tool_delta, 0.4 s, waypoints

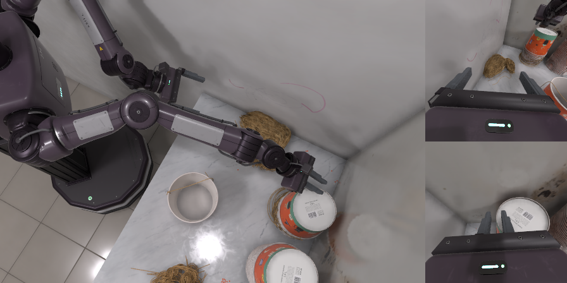R 318 1008 181, 78 53 -33, -42 5 -91, 22. L -47 1018 479, 90 41 -14, -14 -3 -99, 110. Camera 1262, 0 95 30, 100 0 0

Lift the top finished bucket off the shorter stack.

R487501523499500501500 L500501501
